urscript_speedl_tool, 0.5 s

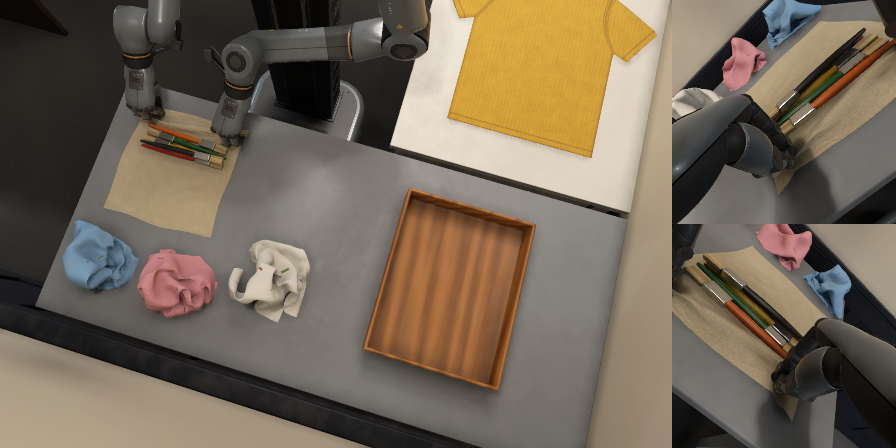R -439 1147 523, 0 100 -3, -18 -3 -98, 0, tips 15 41 124, 24 48 124, 6 48 125, -13 48 121. L -259 1147 463, -2 100 -4, 39 4 92, 0, tips 16 -41 124, 24 -51 125, 6 -52 125, -13 -48 121. Base. Camera 1165, 0 98 20, 100 0 0

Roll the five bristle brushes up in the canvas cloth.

speedl(in_tool([0.000, 0.006, -0.027, 0.02, 0.00, 0.02]), a=5) # right
rq_move(255) # right
set_thumb([0.002, 0.012, -0.008]) # right
set_index([0.000, -0.007, -0.004]) # right
set_middle([0.000, -0.004, -0.002]) # right
set_ring([0.000, 0.000, 0.000]) # right
speedl(in_tool([-0.001, -0.007, -0.029, -0.02, -0.01, -0.02]), a=5) # left
rq_move(255) # left
set_thumb([0.002, -0.010, -0.008]) # left
set_index([0.000, 0.006, -0.004]) # left
set_middle([0.000, 0.004, -0.002]) # left
set_ring([0.000, 0.000, 0.000]) # left
set_base([0.000, 0.000, 0.000])
